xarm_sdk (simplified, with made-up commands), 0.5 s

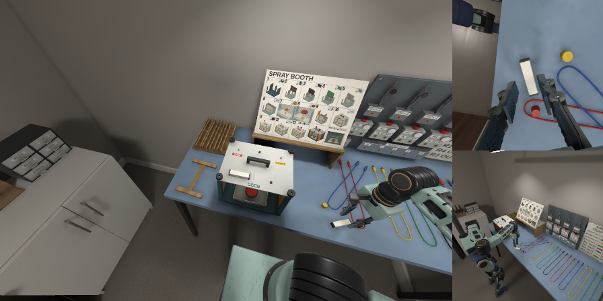R 335 -245 77, -1 1 -100, 90 44 0, 36. Base. Head 15 49. Camera -4 156 724, 64 18 -75, 27 -96 0
arm.set_servo_cartesian([334.7, -245.0, 77.0, -179.8, -0.6, 116.1])
arm.set_gripper_position(221)
base.move(0.0, 0.0, 0.0)
head.move(15.4, 48.7)

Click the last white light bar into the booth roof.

arm.set_servo_cartesian([338.9, -247.1, 70.6, -180.1, 0.0, 116.0])
base.move(0.0, -0.2, 0.0)
